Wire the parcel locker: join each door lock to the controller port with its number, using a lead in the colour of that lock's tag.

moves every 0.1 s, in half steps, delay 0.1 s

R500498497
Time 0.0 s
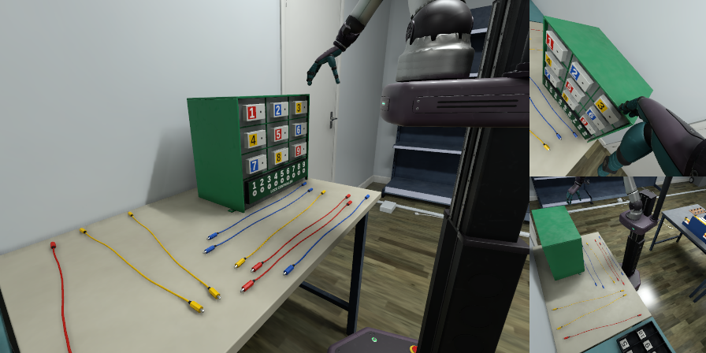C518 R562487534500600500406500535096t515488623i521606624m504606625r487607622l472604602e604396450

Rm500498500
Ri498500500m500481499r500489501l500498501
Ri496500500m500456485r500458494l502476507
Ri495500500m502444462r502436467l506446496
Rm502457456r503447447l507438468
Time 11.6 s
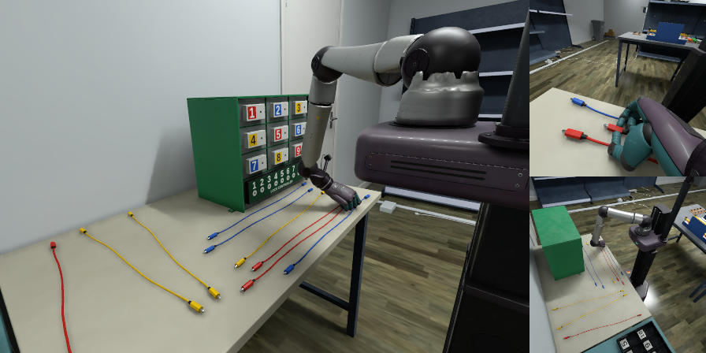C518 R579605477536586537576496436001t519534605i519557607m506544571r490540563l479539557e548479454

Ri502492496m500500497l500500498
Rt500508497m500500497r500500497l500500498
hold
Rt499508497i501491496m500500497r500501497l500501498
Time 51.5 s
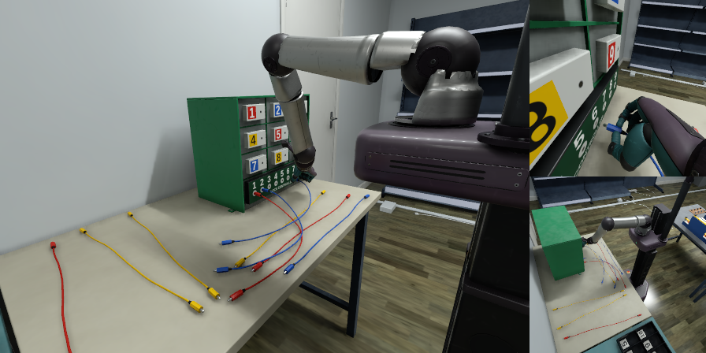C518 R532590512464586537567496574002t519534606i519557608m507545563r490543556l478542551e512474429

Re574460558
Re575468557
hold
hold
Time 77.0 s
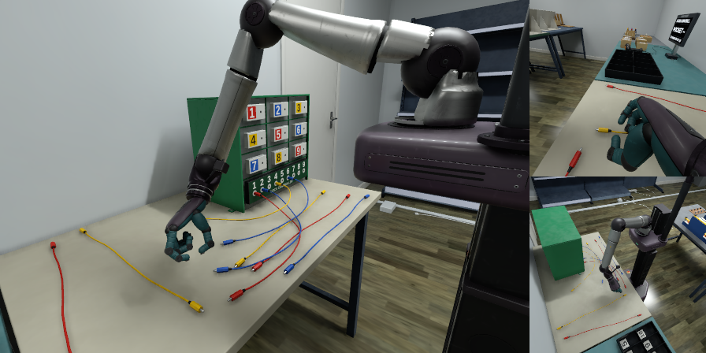C518 R459583366533586460427497431011t517529606i517566608m506544574r490540566l478539559e501462404

R493558465500478500500
R501554481
R504538491e491540499
R504522495e498522506
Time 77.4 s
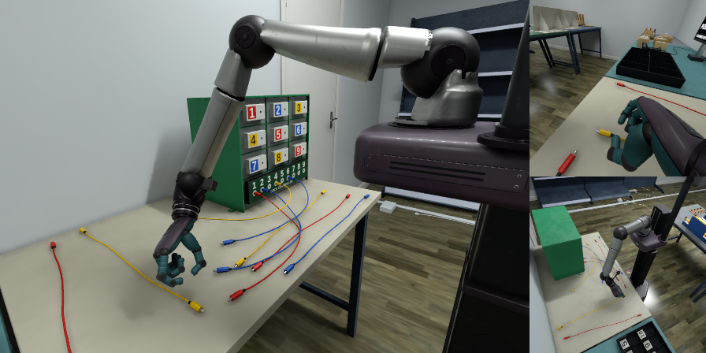C518 R457592360539585465437497422011t517529606i517566608m506544574r490540566l478539559e495473397

hold
hold
hold
hold
R509508491499496502500
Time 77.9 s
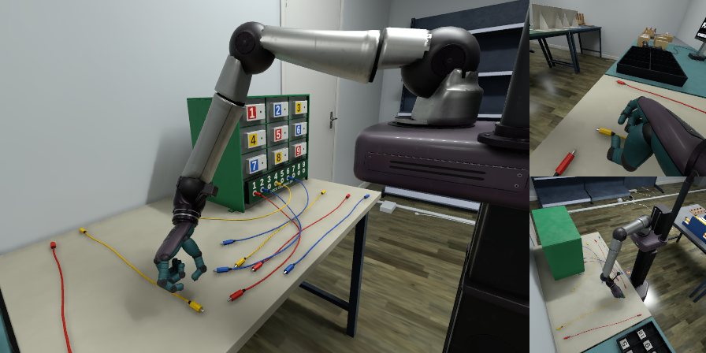C518 R457594360538586465437497422011t517529606i517566608m506544574r490540566l478539559e495475398

R513518482
R517530473499494502500
R518534471502494501500
R516536477502494501500
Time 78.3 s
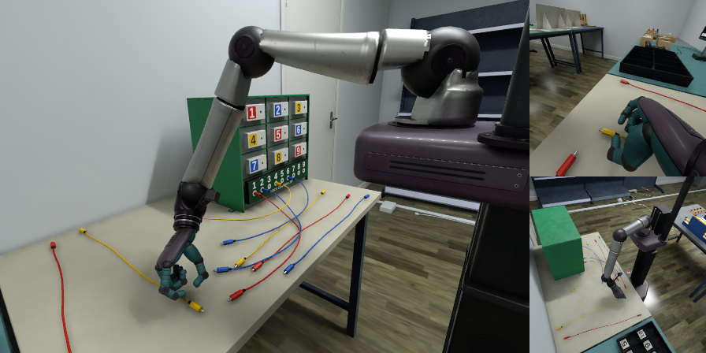C518 R459597357539586466439496421011t517529606i517566608m506544574r490540566l478539559e495478397

R511534485
R506530495
R503524500
R503520500
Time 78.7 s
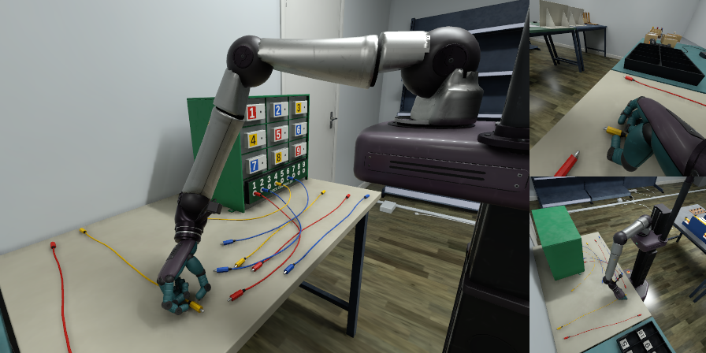C518 R460603355539586467441497420011t517529606i517566608m506544574r490540566l478539559e494482395

R503514500
R503508500
hold
hold
Rt499504501i501495500
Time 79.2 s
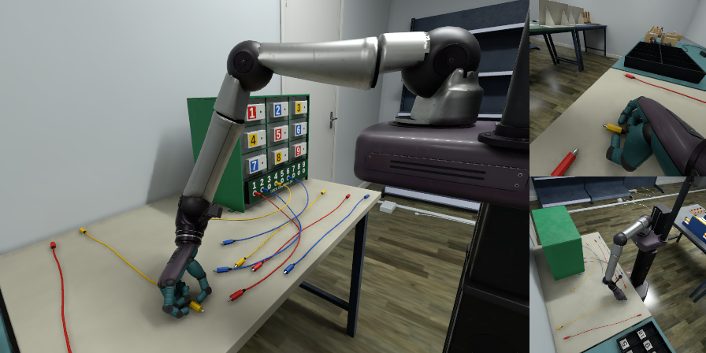C518 R460605355539586467441497420011t519529605i517566608m506544574r490540566l478539559e493484395

hold
hold
Ri500495500
Rt498502501i500495500
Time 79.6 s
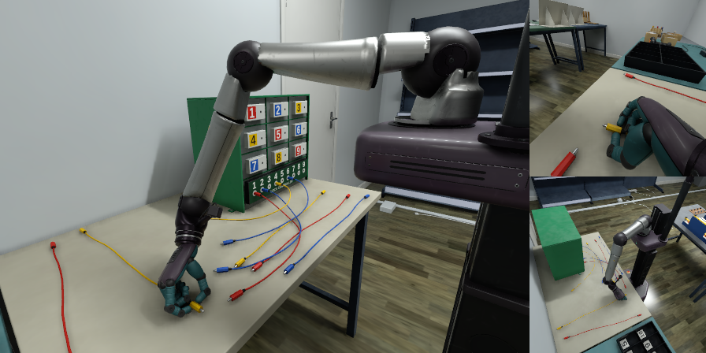C518 R460605355539586467441497420005t519532605i518561608m506544574r490540566l478539559e493485395

hold
Rt498500501i500500501
Rt499501499i501498498r500501499
Rt499505498i501494497m500500497r500500497l501500498
